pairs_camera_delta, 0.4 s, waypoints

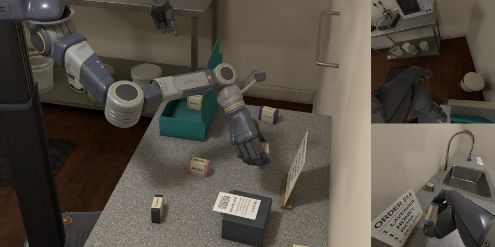R 217 78 1421, 56 71 43, -9 56 -82, 59, tips 15 9 125, 21 83 126, 4 83 125, -12 76 122, -28 79 109. L -46 -340 1886, 32 87 36, 18 32 -93, 96, tips 15 12 123, 21 -106 124, 4 -106 125, -13 -107 122, -28 -104 102. Base. Camera 1031, 0 -82 -57

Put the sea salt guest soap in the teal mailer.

R: position x=+0 y=+2 z=-1 rotation rx=+0.1 ry=+0.0 rz=-0.1 grip=-15 thumb thumb_x=+1 thumb_y=+14 thumb_z=-1 index index_x=+0 index_y=-8 index_z=-1 middle middle_x=+0 middle_y=-6 middle_z=-1 ring ring_x=+0 ring_y=+0 ring_z=+0 little little_x=+0 little_y=+0 little_z=+0 | L: position x=+0 y=+1 z=-2 | base forward=+0 left=+12 turn_left=-1.5
